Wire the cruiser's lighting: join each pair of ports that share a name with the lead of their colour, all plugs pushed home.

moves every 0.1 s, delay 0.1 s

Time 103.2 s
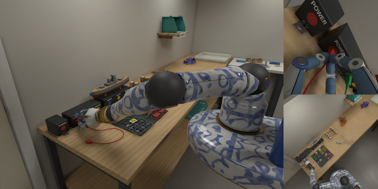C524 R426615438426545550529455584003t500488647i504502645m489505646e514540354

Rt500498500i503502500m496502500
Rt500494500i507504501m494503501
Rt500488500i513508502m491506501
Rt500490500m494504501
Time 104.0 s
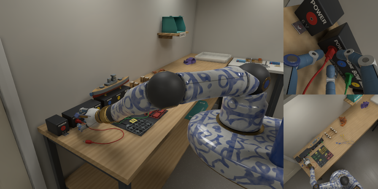C524 R426615438426545550530455584029t500477647i519511646m480511647e514540354

hold
R503498498
R511492493500499500500
R520484485500497499500
R532479474499491498500
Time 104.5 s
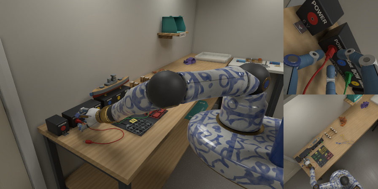C524 R430612435425545548528455585030t500477647i520511646m480511647e516535351

R541479466498485496500e519455485
R546484459497480494500
R545491456497477493500
R537502458498476493500
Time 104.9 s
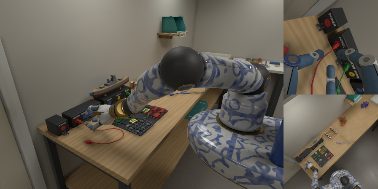C524 R446605421419550530506456590030t500477647i520511646m480511647e524518346

R526510465498479494500
R511516477498486496500
R500517489499492497500
R496512496
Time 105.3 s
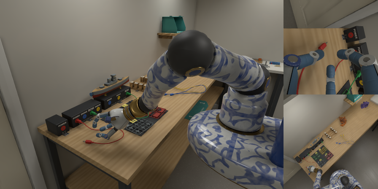C524 R454610408418557509481459589030t500477647i520511646m480511647e524518347

hold
hold
hold
R490501502500503500500
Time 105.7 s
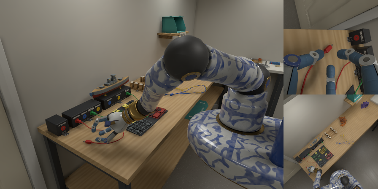C524 R453612407419558507479459589030t500477647i520511646m480511647e523518347

R480504502500506500500
R475510502500507500500
R478514502500505500500
R485515502500503500500
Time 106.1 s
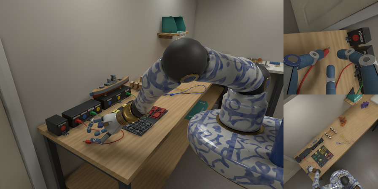C524 R446615409419558513486459590030t500477647i520511646m480511647e522522348

R492513501
R497508500
hold
hold
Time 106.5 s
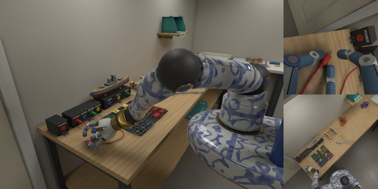C524 R442619409420558515487459590030t500477647i520511646m480511647e520526348

hold
R500500500
R500502500
R500503500
R500503500
R500503500
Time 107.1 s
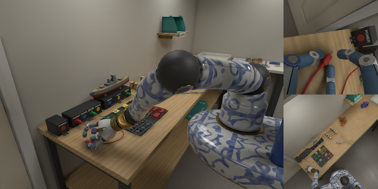C524 R442620409420558515487459590029t500477646i520511646m480511647e520526348

R500503500
R500499501
R500499501
hold
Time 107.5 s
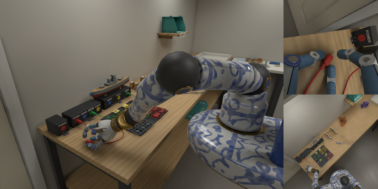C524 R442620409420558515487459590029t500478646i520511646m481512646e520526348

hold
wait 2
R501502500t500504500i496498500m504498500
R501503499500500501500
R501503499t500504500i496498500m504497500
